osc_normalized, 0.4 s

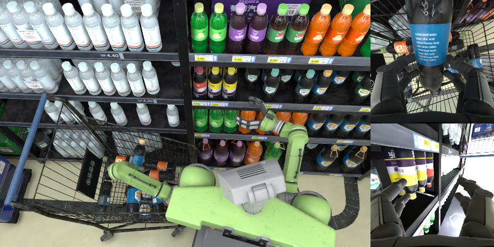R 505 91 1164, 31 95 -7, -95 31 2, 101, tips 19 -59 147, 18 58 147, -18 59 147, -18 -59 146. L 217 590 811, 38 1 -92, -8 -100 -4, 55, tips 19 33 146, 18 -38 145, -18 -36 146, -18 33 146. Base. Camera -250 86 2432, 43 17 -88, 27 -96 -5

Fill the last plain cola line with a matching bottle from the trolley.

[-0.116, 0.227, -0.025, 0.056, -0.035, 0.192, -0.61, 0.000, 0.000, 0.000, 0.000, 0.000, 0.000, 0.000, 0.000, 0.000, 0.000, 0.000, 0.000, 0.451, -0.290, 0.416, -0.094, -0.362, -0.223, 0.36, 0.000, 0.000, 0.000, 0.000, 0.000, 0.000, 0.000, 0.000, 0.000, 0.000, 0.000, 0.000, 0.000, 0.000, 0.000]
